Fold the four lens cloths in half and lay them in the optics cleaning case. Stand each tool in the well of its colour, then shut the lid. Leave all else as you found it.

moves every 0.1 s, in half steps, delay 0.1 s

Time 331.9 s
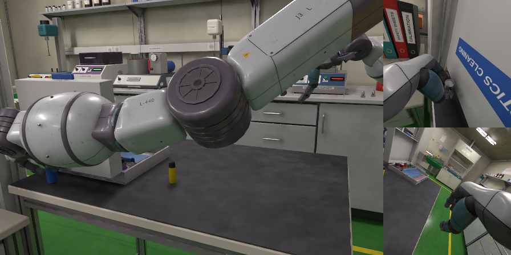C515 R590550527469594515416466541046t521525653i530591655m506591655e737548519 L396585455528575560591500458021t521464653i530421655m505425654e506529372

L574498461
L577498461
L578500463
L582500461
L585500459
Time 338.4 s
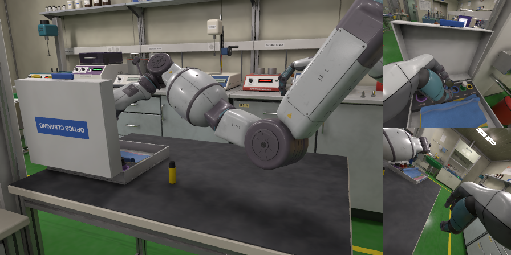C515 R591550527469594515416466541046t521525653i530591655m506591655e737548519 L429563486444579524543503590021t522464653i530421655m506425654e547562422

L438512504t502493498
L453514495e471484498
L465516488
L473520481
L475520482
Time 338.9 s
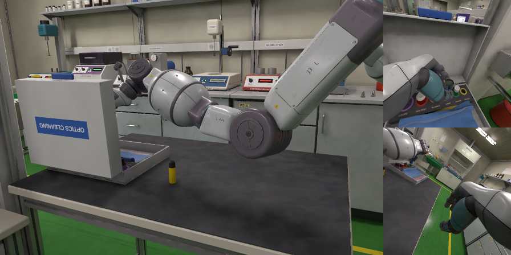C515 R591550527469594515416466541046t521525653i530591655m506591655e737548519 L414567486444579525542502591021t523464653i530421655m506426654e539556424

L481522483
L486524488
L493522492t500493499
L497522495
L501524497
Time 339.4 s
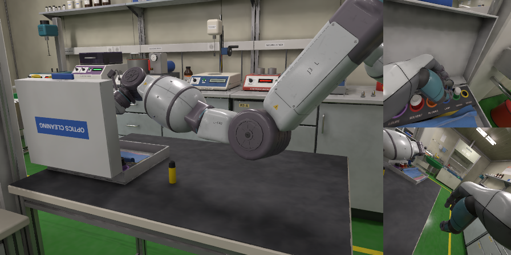C515 R591550527469594515416466541046t521525653i530591655m506591655e737548519 L409573483443579525542502591021t523464653i530421655m506426654e538556422

L501522497
L500516500
L500510500
L500506500
hold
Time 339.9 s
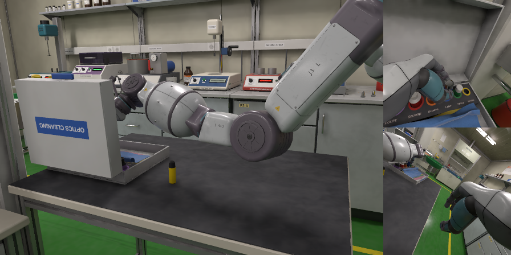C515 R591550527469594515416466541046t521525653i530591655m506591655e737548519 L409578482443579525543502591021t523464653i530421655m506426654e539557421

hold
L500498500
hold
L502500499
L502502499
L502504499
L502504499
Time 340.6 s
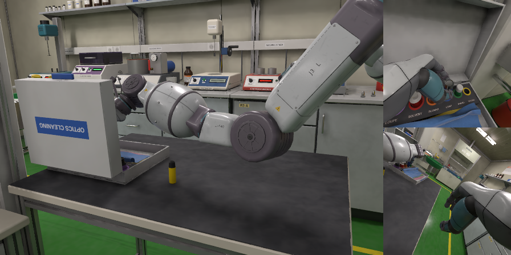C515 R591550527469594515416466541046t521525653i530591655m506591655e737548519 L409578482443579525542502591021t523464653i530421655m506426654e539557421

L502506499t499493498
L500506500
L500506500
L500506500
L500508500
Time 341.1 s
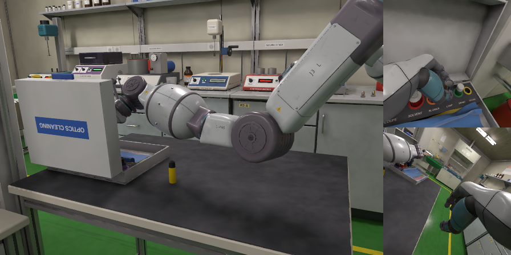C515 R591550527469594515416466541046t521525653i530591655m506591655e737548519 L409580482443579525542502591021t522465653i530421655m506426654e539557421

L500508500
L500510500
L500510500
L500512500
L500512500
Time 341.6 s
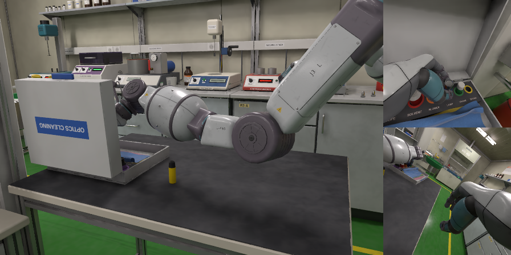C515 R591550527469594515416466541046t521525653i530591655m506591655e737548519 L409582482443579525542502591021t522465653i530421655m506426654e540558421

L500512500
L500512500
L500510500
hold
L500506500
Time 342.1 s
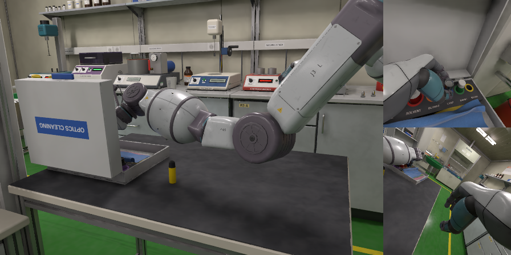C515 R591550527469594515416466541046t521525653i530591655m506591655e737548519 L409585482443578525542502591021t522465653i530421655m506426654e540558421

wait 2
L500502500
L500498500t500494499i500503499
Lt500498500i500501500m500501500
Lt500501500i500499500m500499500
hold
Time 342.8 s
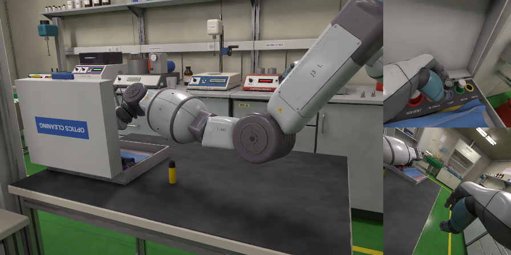C515 R591550527469594515416466541046t521525653i530591655m506591655e737548519 L409585482443579525542502591021t521465653i530421655m506426654e540558421

Lt500501500i500499500m500498500
Li500499500m500498500
Lt500503500i500497500m500496500
Lt500506500i500494500m500490500
Lt500505500i500494500m500488500
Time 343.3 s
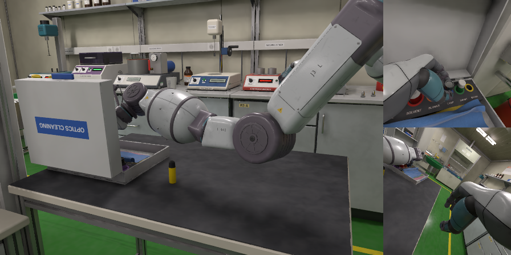C515 R591550527469594515416466541046t521525653i530591655m506591655e737548519 L409585482443579525542502591026t521467653i530419655m506424654e540558421

Lt500502500m499487500
Lm499489501
L499502498m499491502
L498502497m499492502
L500494496e493498492
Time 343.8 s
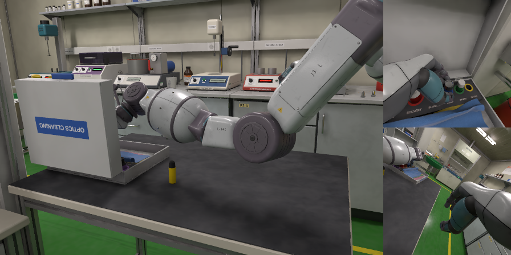C515 R591550527469594515416466541046t521525653i530591655m506591655e737548519 L409584482443578525543502590038t521472653i530413655m506412653e540558421

L500484496
L501470495m499496502
L504462495m500500501
L507456500m500505500
L508460505m501506499
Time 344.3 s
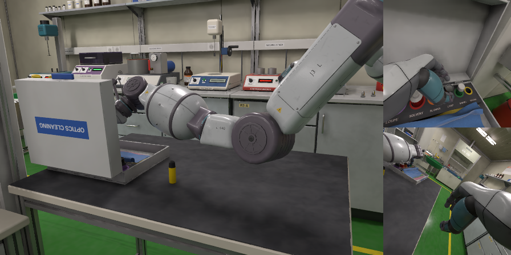C515 R590550527469594515416466541046t521525653i530591655m506591655e737548519 L410579481443578525542502591041t521472653i530413655m505406655e540558420

L509460507
L513462506
L528466509m500501500
L548470511
L566472514e527518495
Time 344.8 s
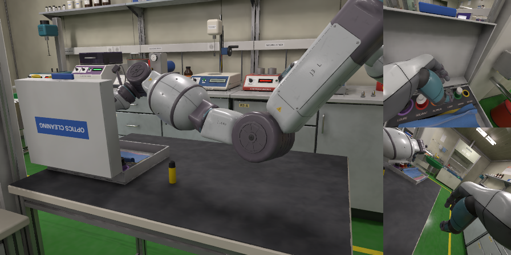C515 R590550527469594515416466541046t521525653i530591655m506591655e737548519 L414568483443578525542502591039t521471653i530413655m506412655e540558422

L574474515
L564480511
L548488506
L525496504
hold
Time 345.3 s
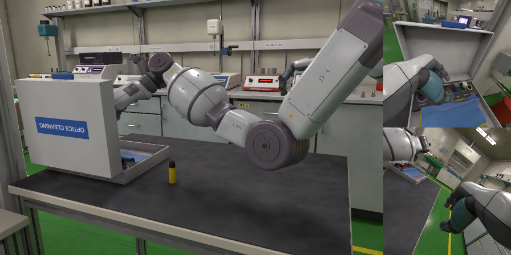C515 R591550527469594515416466541046t521525653i530591655m506591655e737548519 L431562486443578525543502590038t521472653i530413655m506413655e548562421

hold
hold
hold
L511496496499502498500
L526492489498504497500
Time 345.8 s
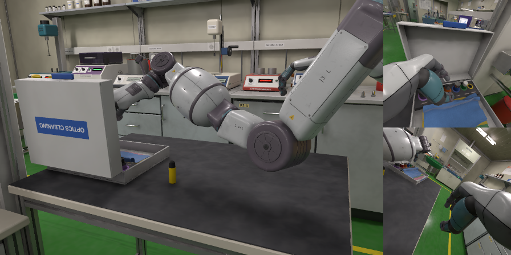C515 R591550527469594515416466541046t521525653i530591655m506591655e737548519 L431562486443579525543502590038t521472653i530413655m506413655e549563421

L546486480499504494500
L561482473497506490500e520520472
L572478469496510489500e522520466
L576478467496512489500e525520464
L572476469496512489500
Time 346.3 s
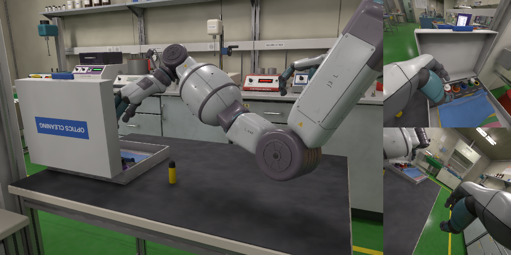C515 R591550527469594515416466541046t521525653i530591655m506591655e737548519 L443558482449582526547501588038t521472653i530413655m506413655e554567415

L567482472494512490500
L558486480494516490500
L551488484494518490500
L547488486494520490500
L548488488493524488500e500504468
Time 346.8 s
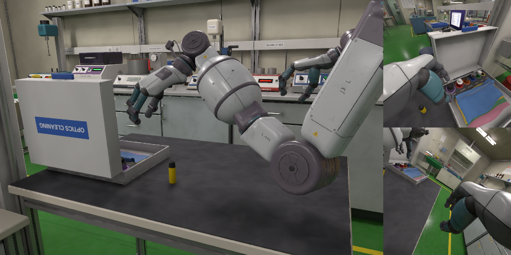C515 R591550527469594515416466541046t521525653i530591655m506591655e737548519 L462553474461588528559500580038t521472653i530413655m506413655e560571407

L548488490491528489500e498504466
L545488494492532491500e514508480
L545490497490534492500e527510495
L545490497490534492500e519508489
L543490498491534493500
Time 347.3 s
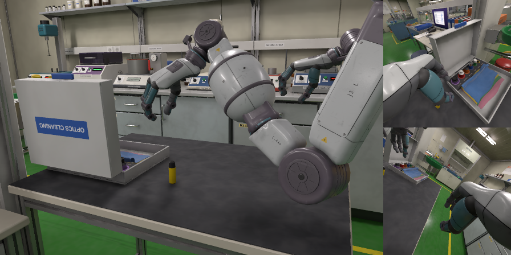C515 R590550527469594515416466541046t521525653i530591655m506591655e737548519 L475551472475592530577500564038t521472653i530413655m506413655e563573401

L541494499491534493500
L538492501491534493500
L537494504492534495500
L537496504494534497500
L535498505493532500500
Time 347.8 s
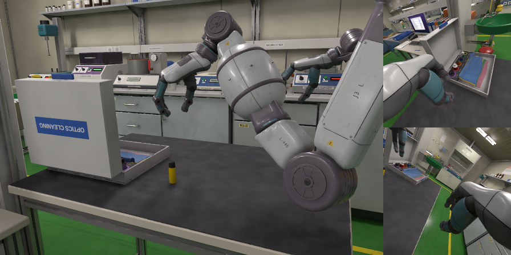C515 R590550527469594515416466541046t521525653i530591655m506591655e737548519 L487548472491596527594500534038t521472653i530413655m506413655e563573394

L534498506495530503500e496498465
L533500508497528502500e497498464
L534500510498530504500
L535500512496532505500
L536504514496532505500
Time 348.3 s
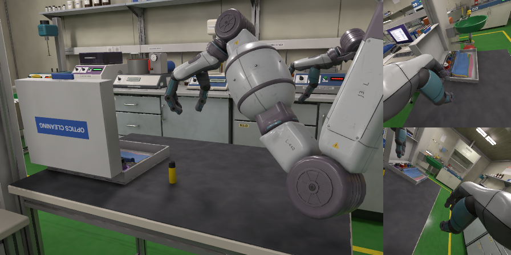C515 R590550527469594515416466541046t521525653i530591655m506591655e737548519 L497548474496597524600503506038t521472653i530413655m506413655e562573385

L535500516499534505500t500501500i500499500m500499500
L538500517499534505500
L538502517497534506500
L537502520497536506500
L537502520498536508500i500499500
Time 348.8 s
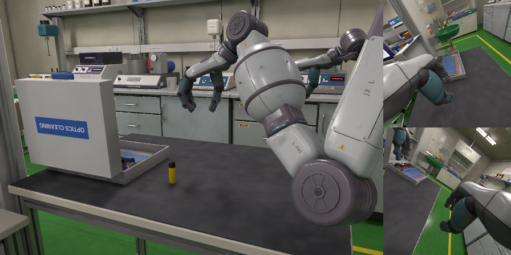C515 R591550527469594515416466541046t521525653i530591655m506591655e737548519 L506548477497598521597508478040t521472653i530412655m506412655e561572376

L536502521498536508500
L536502521499536505500
L536502521499534505500e478486471
L536504521499534505500t500501500m500499500e478486474
L533502520498534508500
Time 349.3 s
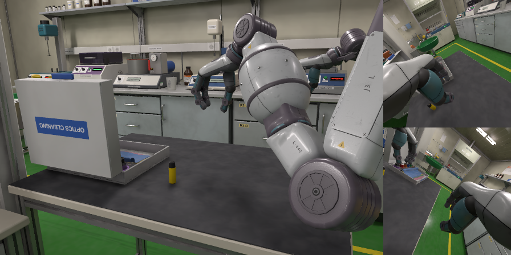C515 R591550527469594515416466541046t521525653i530591655m506591655e737548519 L517549484496598519582514444041t521472653i530411655m506412655e557569368

L531502521499534505500
L531502521499532505500
L529502522499530505500i500499500
L528502520499528505500
L525502518499526505500
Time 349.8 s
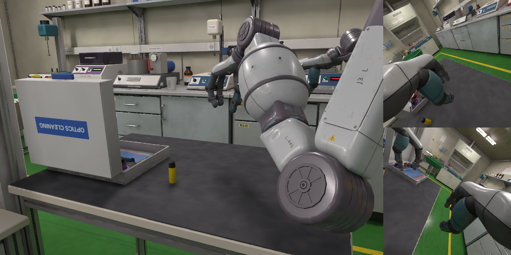C515 R591550527469594515416466541046t521525653i530591655m506591655e737548519 L526550489495598518560517422042t521473653i530411655m506411655e551565365

L524502516498524504500
L521502516498522504500t500501500m500499500
L518502515499520503500
L517502513499518503500
L512500509499514503500
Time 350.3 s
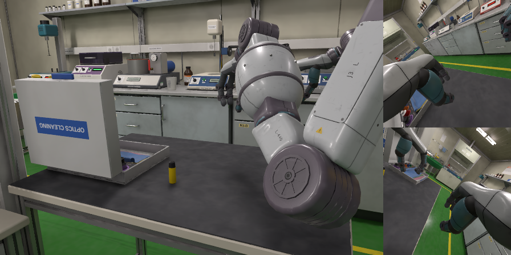C515 R591550527469594515416466541046t521525653i530591655m506591655e737548519 L532550494494598516541517410043t521474653i530410655m506410655e546562364

L510500508499512503500t500501500i500499500m500499500
L509502507500508500500
L505500504500504500500
L501500502500502500500
L500500500
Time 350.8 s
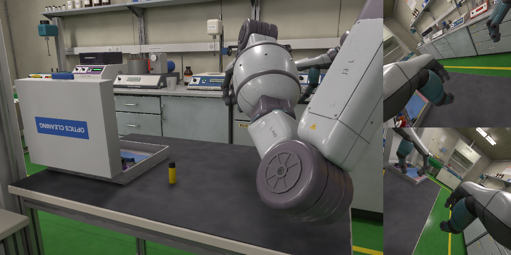C515 R591550527469594515416466541046t521525653i530591655m506591655e737548519 L535551495494598516532517407045t521474653i530409655m506409655e543561365

hold
hold
hold
B500499501
B500498503
B499496506
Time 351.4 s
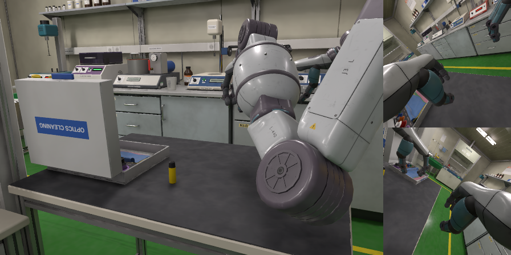C515 R590550527469594515415466541046t521525653i530591655m506591655e737548519 L535551495494598516532517407045t521474653i530409655m506409655e543561365

B499493509
B499491511
B499489513
B499488515
B499486518
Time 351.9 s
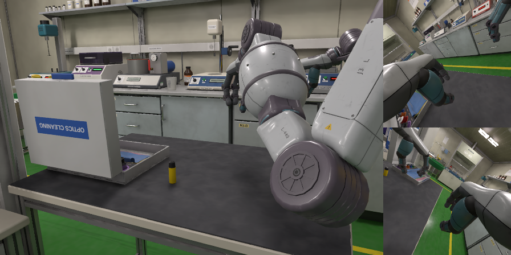C515 R590550526469594514414466538046t521525653i530591655m506591655e737548524 L536551493493598516536517408045t521474653i530409655m506409655e548561363

B499484521
B499482523
B498480525
B498479527
B498477529
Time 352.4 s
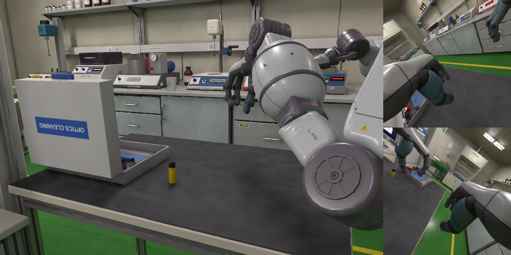C515 R589550526468594511411466531046t521525653i530591655m506591655e736548536 L538551489492598516543517411045t521474653i530409655m506409655e561561360

B498476531
B498474533
B498472535
B498471537
B498470539
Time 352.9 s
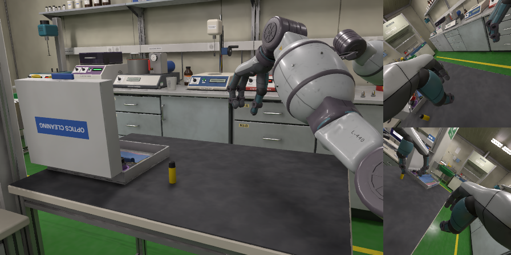C515 R588550526467594507408466519046t521525653i530591655m506591655e732548553 L541551482490598515554517417045t521474653i530409655m506409655e579561358

B498468541
B498467542
B498466543
B498465545
B498464546
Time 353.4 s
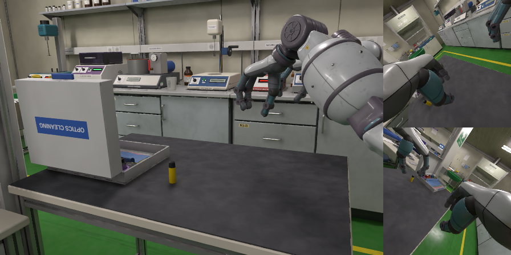C515 R586550525466594502406466505046t521525653i530591655m506591655e725548574 L547551475488598513566517427045t521474653i530409655m506409655e604561358

B498463547
B498462548
B498461550
B497461551
B497460551
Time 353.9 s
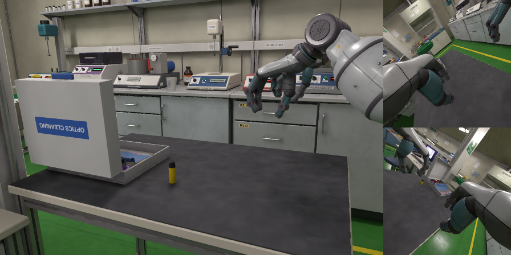C515 R584550524466594496407466488046t521525653i530591655m506591655e712548597 L555551467486598511578517440045t521474653i530409655m506409655e631561362

B498460551
B498459552
B498459552
B498459553
B498459553
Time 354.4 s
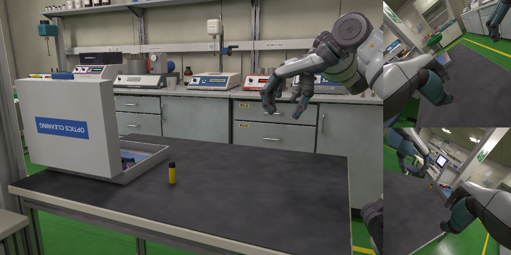C515 R583550523468594489411466470046t521525653i530591655m506591655e694548618 L565551461484598508588517456045t521474653i530409655m506409655e660561373

B497458553
B497458553
B498459553
B498459552
B498459551
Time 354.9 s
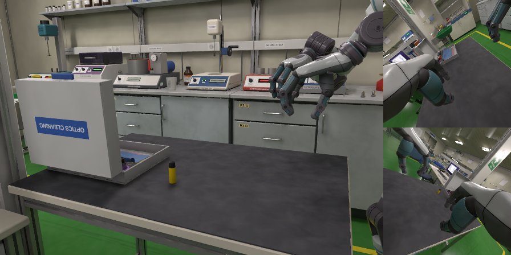C515 R581550521470594483419466453046t521525653i530591655m506591655e671548636 L576550457483598504595518475045t521474653i530409655m506409655e687561389

B498460551
B498461551
B497461550
B497461549
B498462548
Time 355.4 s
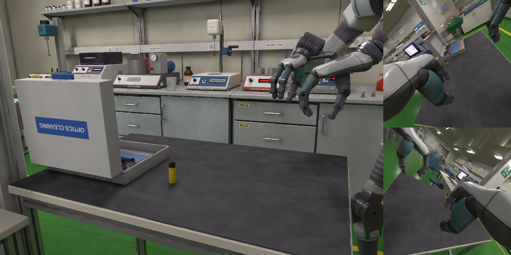C515 R580550519474594478428466440046t521525653i530591655m506591655e647548649 L586551455483598501598517491045t521474653i530409655m506409655e709561410

B498463547
B498464546
B498465545
B498467543
B498468541
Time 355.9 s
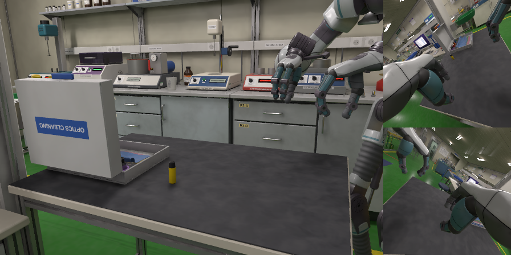C515 R580550516478594474441466427046t521525653i530591655m506591655e622548657 L598551455483598498598517510045t521474653i530409655m506409655e726561432

B498469540
B498470539
B498471537
B498473534
B498475532
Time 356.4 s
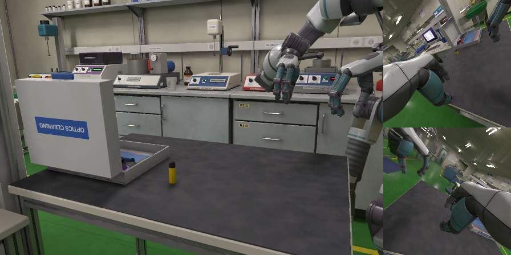C515 R580550515482594471451466420046t521525653i530591655m506591655e601548660 L606551456483598496596517523045t521474653i530409655m506409655e737561453

B498476531
B498477529
B498479526
B498481524
B499483522
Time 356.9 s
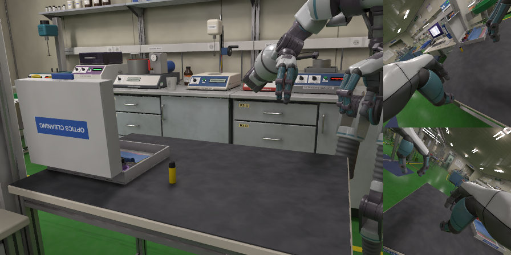C515 R580550514486594469461466414046t521525653i530591655m506591655e584548660 L612551459484598494592517534045t521474653i530409655m506409655e743561469

B499485520
B499486518
B499488515
B499490512
B499492510
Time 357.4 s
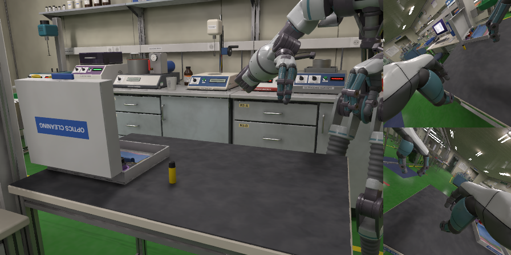C515 R580550513488594468467466412046t521525653i530591655m506591655e574548659 L616551460484598493590517541045t521474653i530409655m506409655e745561480

B499494508
B499496506
hold
B500499501
B501497502
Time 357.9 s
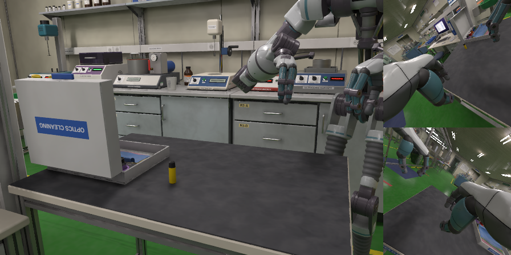C515 R580550512489594468469466411046t521525653i530591655m506591655e570548659 L618551461484598492589517543045t521474653i530409655m506409655e746561485

B502493505
B502489507
B502485509
B503481512
B504478514
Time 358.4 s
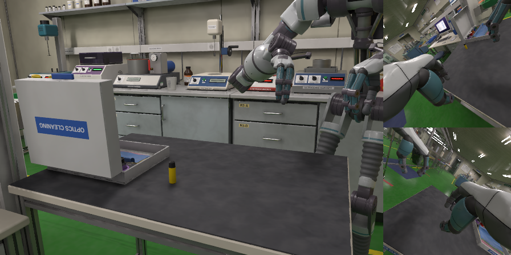C515 R577550513489594468471466411046t521525653i530591655m506591655e565548659 L616551462485598492588517545045t521474653i530409655m506409655e745561488

B504475516
B504473517
B505470519
B506468521
B506466523
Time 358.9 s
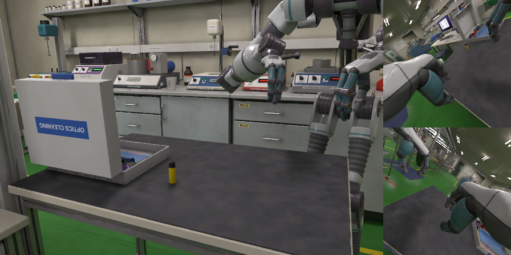C515 R570550515491594467477466409046t521525653i530591655m506591655e549548660 L612551467485598491585517550045t521474653i530409655m506409655e739561501

B506464523
B507462524
B507462525
B507461525
B507461525
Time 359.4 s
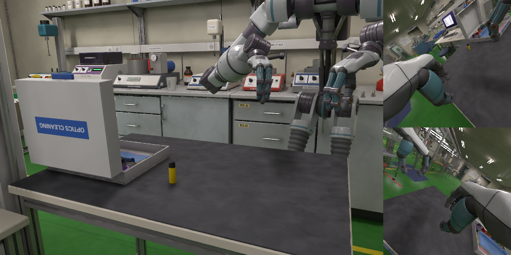C515 R560550517495594466485466407046t521525653i530591655m506591655e527548660 L607551473486598490580517558045t521474653i530409655m506409655e730561518

B507461525
B507462525
B506463524
B506464523
B506466522
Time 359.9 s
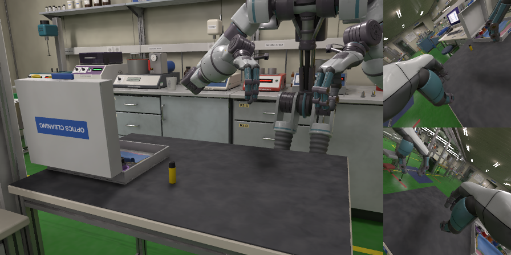C515 R550550519498594466494466406046t521525653i530591655m506591655e503548657 L600551479487598488574517565045t521474653i530409655m506409655e719561535

B506468521
B505470520
B505472518
B504475516
B503478514
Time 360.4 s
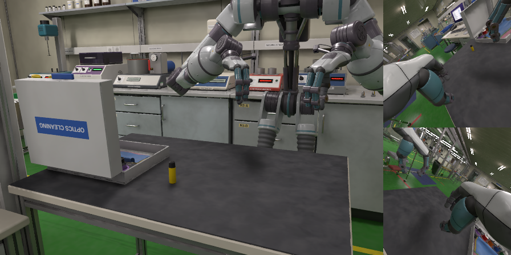C515 R541550519500594466501466406046t521525653i530591655m506591655e484548653 L594551483488598487569517570045t521474653i530409655m506409655e708561548

B503481512
B503485510
B502489507
B501493505
B500496503
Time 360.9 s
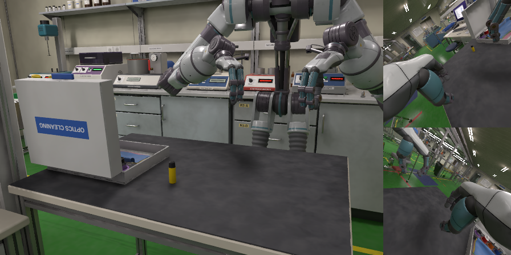C515 R537550519502594466504466406046t521525653i530591655m506591655e474548651 L591551485489598487566517573045t521474653i530409655m506409655e702561555

hold
hold
hold
hold
hold
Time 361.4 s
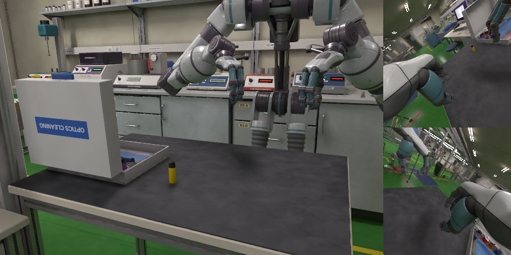C515 R537550519502594466505466406046t521525653i530591655m506591655e473548651 L591551485489598487566517573045t521474653i530409655m506409655e702561556

hold
hold
R495502491501502502500
R487506482503504501500
R475510466505508501500
R465512453506512503500
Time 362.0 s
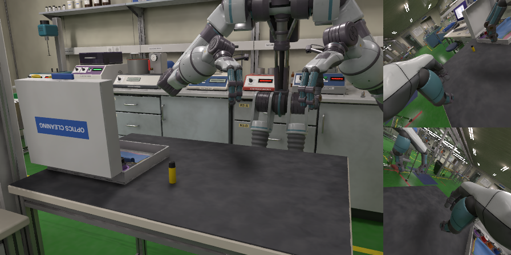C515 R535551516501595467503467406046t521525653i530591655m506591655e473548649 L591551485489598487566517573045t521474653i530409655m506409655e702561556

R455516440510514506500
R449520430513516506500
R443522422513520506500
R439526417513522506500
R438526416513520506500e514500417
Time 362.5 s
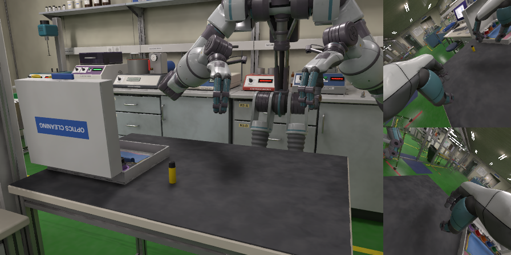C515 R521557499492597478489478403046t521525653i530591655m506591655e476551632 L591551485489598487566517573045t521474653i530409655m506409655e701561556

R437526417512520509500e511494417
R438526418512520509500e513492420
R440528422513520506500
R447526429510516506500
R453526440509514504500
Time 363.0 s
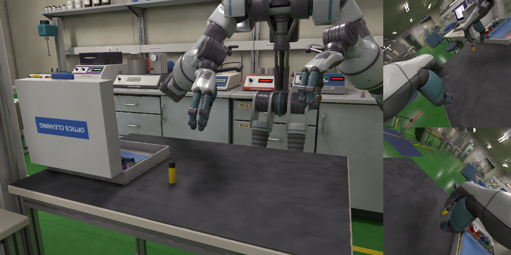C515 R506563480485599492474488404046t521525653i530591655m506591655e480550610 L591551485489598487566517573045t521474653i530409655m506409655e701561556

R458526448508512505500
R460528452506512503500
R461532453506510503500
R461530453506510503500
R466528458506510503500
